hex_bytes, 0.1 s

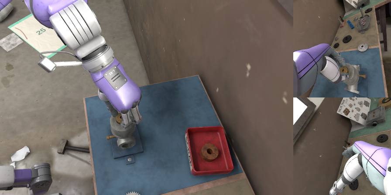R 17 341 -69, 74 29 61, 50 36 -79, 96, tips 15 -12 123, 21 106 124, 4 106 125, -13 107 122. L -56 482 262, 0 100 0, -75 0 66, 18, tips 18 -30 124, 24 -63 125, 5 -63 124, -10 -42 56. Camera 611, 0 84 55, 100 -1 0

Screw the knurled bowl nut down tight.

800800800800800800000800800800800800800800800800800800800800800800800800800F4380D8A684080D7A681A8007C081A800800800
